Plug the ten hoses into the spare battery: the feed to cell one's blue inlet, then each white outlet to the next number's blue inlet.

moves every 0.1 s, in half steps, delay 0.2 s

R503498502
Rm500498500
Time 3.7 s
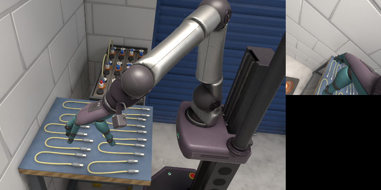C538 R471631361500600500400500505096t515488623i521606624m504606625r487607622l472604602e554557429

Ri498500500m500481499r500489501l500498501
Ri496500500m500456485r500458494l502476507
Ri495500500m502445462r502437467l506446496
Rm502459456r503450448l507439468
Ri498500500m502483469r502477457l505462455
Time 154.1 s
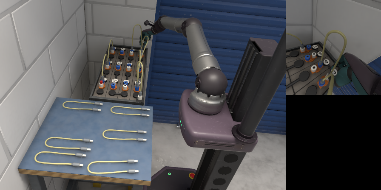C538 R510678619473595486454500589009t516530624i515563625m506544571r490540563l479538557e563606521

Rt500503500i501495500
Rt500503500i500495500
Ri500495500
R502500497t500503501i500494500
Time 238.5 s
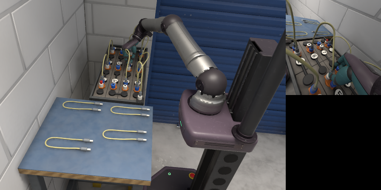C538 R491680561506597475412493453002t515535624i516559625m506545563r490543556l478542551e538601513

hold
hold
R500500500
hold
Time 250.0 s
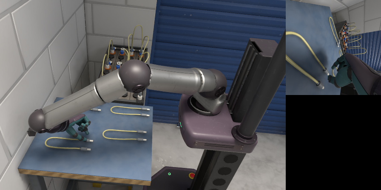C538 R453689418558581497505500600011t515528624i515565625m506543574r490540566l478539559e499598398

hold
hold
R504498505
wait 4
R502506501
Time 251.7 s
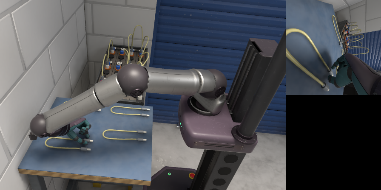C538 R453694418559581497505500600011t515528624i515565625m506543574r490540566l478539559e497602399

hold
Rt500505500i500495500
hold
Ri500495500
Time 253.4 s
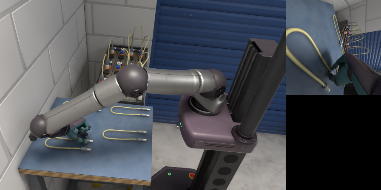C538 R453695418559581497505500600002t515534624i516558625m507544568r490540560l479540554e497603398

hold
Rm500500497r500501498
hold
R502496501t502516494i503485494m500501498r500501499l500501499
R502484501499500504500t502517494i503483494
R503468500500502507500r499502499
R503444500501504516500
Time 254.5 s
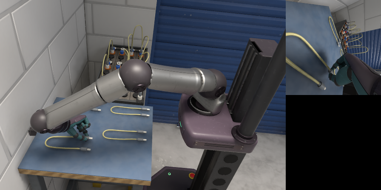C538 R453689418554584496507500600002t515534624i516558625m507545563r490543556l478542551e500596398

R503374535501510556500
R504380551502510564500
R505388564501510568500
R506402578498508572500t503518494
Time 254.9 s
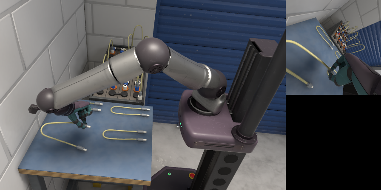C538 R452671420533594495511501599002t515534624i517558625m507545563r490543556l478542551e511577398

R510414593498508572500
R513432605498506569500
R518446619499504564500
R520462633497502560500
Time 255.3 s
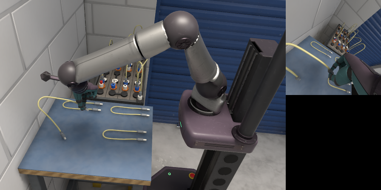C538 R450657428502600494514505599002t515534624i517558625m507545563r490543556l478542551e528559401

R525476647498500559500
R529488660498500556500
R533500668499500554500
R541508671501502551500
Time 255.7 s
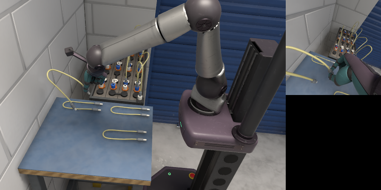C538 R451649449465593493513512598002t516534624i517558625m507545563r490543556l478542551e540549408

R546516671504504548500
R552522660507508543500
R555526647511512536500
R555528627513514530500e397568474
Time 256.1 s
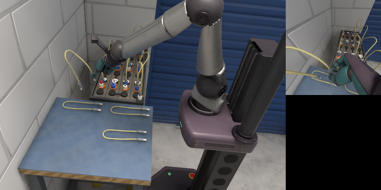C538 R455649475441580493509515598002t516534624i517558625m507545563r490543556l478542551e541548411

R552528610513516522500e395578476
R550534596514516518500
R550542586515518514500t504518494
R548554576514520508500
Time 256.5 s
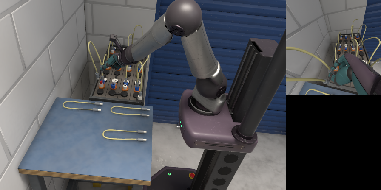C538 R463653495428569501513512598002t516534624i517558625m507545563r490543556l478542551e527557409

R542566567514522505500
R531576551512520501500e409626484
R524584538510520497500e423628476
R516586522506518495500e441618475
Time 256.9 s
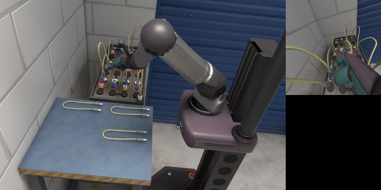C538 R469660508425564513522506597002t517534624i517558625m507545563r490543556l478542551e511572406

R509580512503516492500e458604473
R505568504503512492500e473582477
R501552498502508494500e483560480
R501532498501506496500e491536488
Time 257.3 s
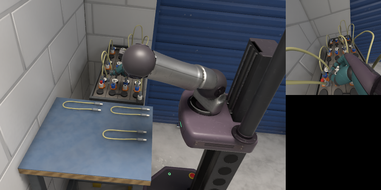C538 R472671513427565522531502595002t517534624i517558625m507545563r490543556l478542551e500590403

hold
hold
hold
hold
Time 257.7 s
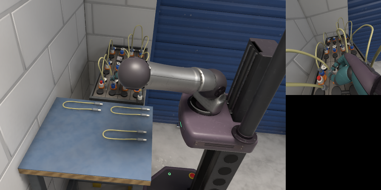C538 R472679513430567526535500594002t517534624i517558625m507545563r490543556l478542551e498598400

hold
hold
R506504499501500498500
R508508499504500498500
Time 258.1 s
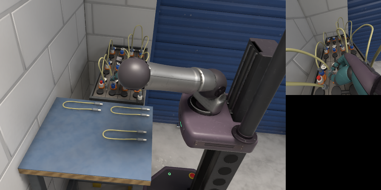C538 R472680513431567526535500593002t517534624i517558625m507545563r490543556l478542551e498598400

R511512498
R508512499506498499500
R507512500
R504512501
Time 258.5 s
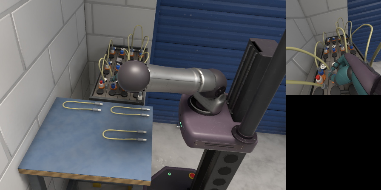C538 R473681512431567527535498594002t517534624i517558625m507545563r490543556l478542551e498600399

R504510501500500500500
R504506501
hold
R504502501
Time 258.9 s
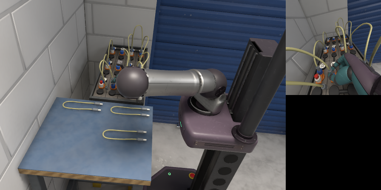C538 R473682512431567528535497594002t517534624i517558625m507545563r490543556l478542551e497604398

hold
hold
Rt501517494i502484494
hold
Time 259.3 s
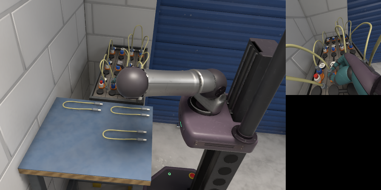C538 R474683512431567528535497594002t518534624i517558625m507545563r490543556l478542551e497604398

hold
R502502501
hold
hold
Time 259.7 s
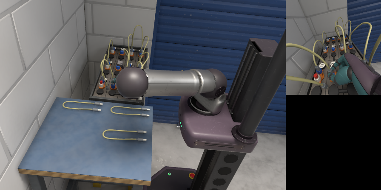C538 R474683512431567528535497594002t518534624i517558625m507545563r490543556l478542551e497604398

hold
R503502500
R504504501
R504508501
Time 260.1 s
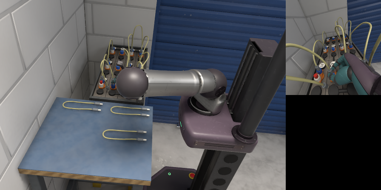C538 R474683512431567528535497594002t518534624i517558625m507545563r490543556l478542551e497604398

R504512501
R504514501
R503516500
R502516501
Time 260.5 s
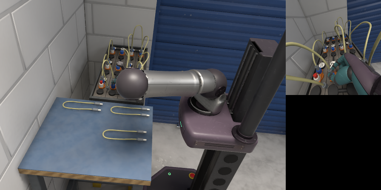C538 R474684512431567528535497594002t519534624i517558625m507545563r490543556l478542551e497605397

R500516500t499517494i501484493
R500516500
hold
hold
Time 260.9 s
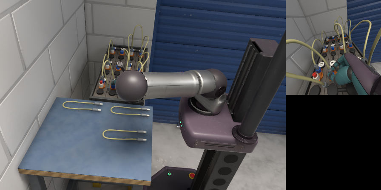C538 R474685512431566528535497594002t520535624i516558625m507545563r490543556l478542551e497607397

Rt496516494
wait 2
R502502501t497508498i501492498
R500494503t500500501i500499500
R499482504497500500500t500498500i500502500
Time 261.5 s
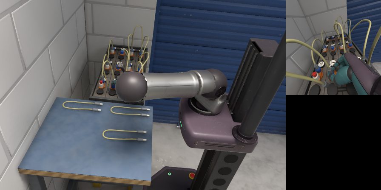C538 R474686512431566528535497594001t520535624i516558625m507545563r490543556l478542551e497607397

R496470505496500502500t500497500i500502500
R496462505496500502500e509448514
R498464506496500502500e509448514
R499474504e507464510
